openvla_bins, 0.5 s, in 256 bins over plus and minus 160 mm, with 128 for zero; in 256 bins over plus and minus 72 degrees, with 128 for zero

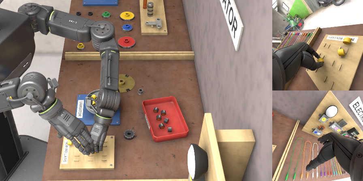R -167 139 1132, -2 71 70, 92 28 -27, 81, tips 13 -10 103, 18 89 104, 3 90 105, -11 90 102, -24 88 86. L -153 214 1487, -1 72 69, 45 -62 65, 4, tips 13 -26 104, 13 -49 105, 6 -37 59, -8 -34 53, -18 -33 48. Base. Camera 1235, 1 -71 -70

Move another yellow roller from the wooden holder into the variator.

128 128 128 128 128 128 255 128 128 128 128 128 128 128 128 128 128 128 128 128 128 128 135 65 120 129 113 114 0 128 128 128 128 128 128 128 128 126 128 128 126 128 128 126 128 128 128
